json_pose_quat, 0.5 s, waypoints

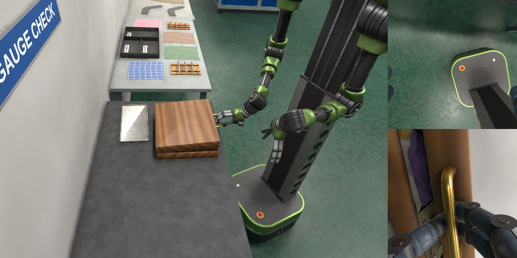R 428 -153 98, 91 -34 -24, 22 -9 97, 0, tips 0 -4 144, 12 2 145, -12 2 145. L 353 169 161, 8 -3 -100, -35 -94 0, 126, tips 0 75 145, 12 -74 147, -12 -74 146. Base. Camera 1111 747 1015, -39 -64 -66, -88 46 7
{"right": {"position": [0.428, -0.153, 0.098], "rotation": [0.505, 0.648, 0.447, 0.355], "gripper": 0.000, "thumb": [0.000, -0.004, 0.144], "index": [0.012, 0.002, 0.145], "middle": [-0.012, 0.002, 0.145]}, "left": {"position": [0.353, 0.169, 0.161], "rotation": [0.007, 0.984, -0.176, 0.040], "gripper": 0.126, "thumb": [0.000, 0.075, 0.145], "index": [0.012, -0.074, 0.147], "middle": [-0.012, -0.074, 0.146]}, "base": [0.000, 0.000, 0.000]}

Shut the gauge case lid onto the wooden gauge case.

{"right": {"position": [0.427, -0.153, 0.092], "rotation": [0.504, 0.648, 0.448, 0.354], "thumb": [0.000, 0.007, 0.139], "index": [0.012, -0.003, 0.142], "middle": [-0.012, -0.004, 0.142]}, "left": {"middle": [-0.012, -0.074, 0.147]}}
